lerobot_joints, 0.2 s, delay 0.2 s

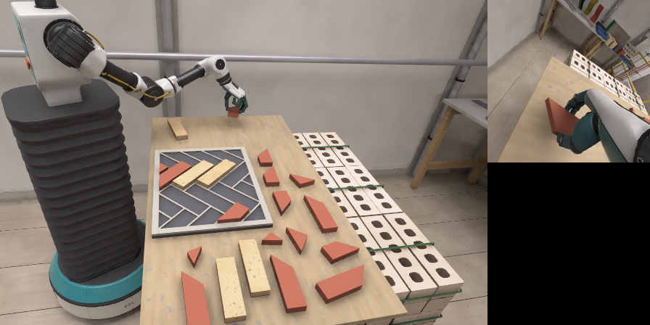R joints 44 -13 61 -31 -82 42, 636 -173 978, -6 5 -100, 79 -60 -8, 43, tips 15 17 124, 23 75 125, 6 75 125, -10 41 58, -22 41 53. Torso joints 424. Base. Camera -167 -1268 1616, 52 64 -57, 81 -58 8
{"j1.pos": 44.1, "j2.pos": -12.6, "j3.pos": 61.5, "j4.pos": -31.5, "j5.pos": -81.6, "j6.pos": 42.0, "grip.pos": 45, "thumb_x.pos": 14.8, "thumb_y.pos": 16.5, "thumb_z.pos": 124.5, "index_x.pos": 23.2, "index_y.pos": 75.0, "index_z.pos": 125.3, "middle_x.pos": 5.6, "middle_y.pos": 74.9, "middle_z.pos": 125.1, "ring_x.pos": -9.6, "ring_y.pos": 40.6, "ring_z.pos": 58.0, "little_x.pos": -21.5, "little_y.pos": 40.8, "little_z.pos": 52.7, "t1.pos": 424.4, "forward.pos": 0.0, "left.pos": 0.0, "turn_left.pos": 0.0}

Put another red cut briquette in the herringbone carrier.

{"j1.pos": 43.9, "j2.pos": -12.9, "j3.pos": 65.4, "j4.pos": -23.3, "j5.pos": -87.4, "j6.pos": 30.5, "grip.pos": 30, "thumb_x.pos": 17.7, "thumb_y.pos": 51.0, "thumb_z.pos": 114.4, "index_x.pos": 22.5, "index_y.pos": 57.2, "index_z.pos": 121.1, "middle_x.pos": 5.2, "middle_y.pos": 57.3, "middle_z.pos": 119.1, "ring_x.pos": -10.6, "ring_y.pos": 41.7, "ring_z.pos": 56.0, "little_x.pos": -21.5, "little_y.pos": 41.8, "little_z.pos": 50.7, "t1.pos": 424.4, "forward.pos": -0.2, "left.pos": -0.1, "turn_left.pos": 0.0}
